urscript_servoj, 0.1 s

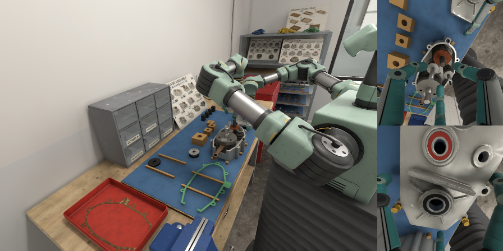R joints 106 34 -117 91 -103 87 19, 544 -215 36, 1 -2 -100, -99 -14 0, 142, tips 0 -99 136, 86 49 135, -85 49 136. L joints 113 9 -98 84 -101 107 -66, 491 -18 180, -1 0 -100, -26 -97 0, 59, tips 0 38 146, 32 -19 147, -33 -19 146. Torso joints 353. Base. Camera -47 655 567, 72 -51 -47, -60 -80 -6
servoj([1.8502, 0.6021, -2.0339, 1.5931, -1.8022, 1.5215, 0.3246]) # right
rq_move(0) # right
set_thumb([0.000, -0.099, 0.136]) # right
set_index([0.086, 0.049, 0.135]) # right
set_middle([-0.085, 0.049, 0.136]) # right
servoj([1.9672, 0.1526, -1.7071, 1.4596, -1.7686, 1.8741, -1.1550]) # left
rq_move(148) # left
set_thumb([0.000, 0.038, 0.146]) # left
set_index([0.032, -0.019, 0.147]) # left
set_middle([-0.033, -0.019, 0.146]) # left
set_torso([0.353])
set_base([0.000, 0.000, 0.0000])

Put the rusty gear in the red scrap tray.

servoj([1.9648, 0.1347, -1.7021, 1.4510, -1.7658, 1.8682, -1.1707]) # left
rq_move(149) # left
set_thumb([0.000, 0.037, 0.147]) # left
set_base([0.000, 0.000, -0.0003])
